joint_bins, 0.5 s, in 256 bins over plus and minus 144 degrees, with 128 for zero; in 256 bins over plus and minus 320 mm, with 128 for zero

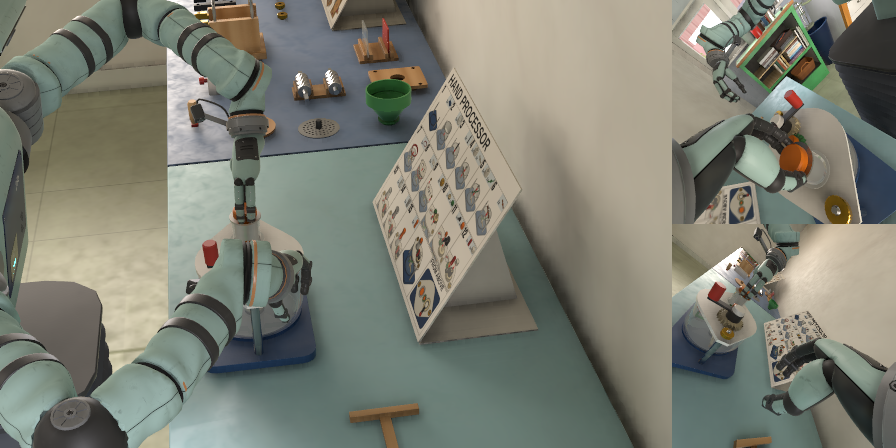R joints 62 76 -46 121 106 -50 9, 470 -139 208, 13 23 -97, 48 84 26, 36, tips 12 15 105, 20 63 105, 5 64 106. L joints 90 76 -80 115 140 -61 -26, 422 146 181, -3 0 -100, -1 100 0, 34, tips 13 -14 104, 21 -61 106, 5 -60 105. Torso joints 235. Base. Camera 419 -1298 1082, 8 83 -55, 99 -12 -4

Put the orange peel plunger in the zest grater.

128 128 128 128 128 128 128 115 128 128 128 128 128 128 128 128 128 128 128 128 128 128 128 128 166 128 131 128 128 124 128 128 123 128 128 128 128 128
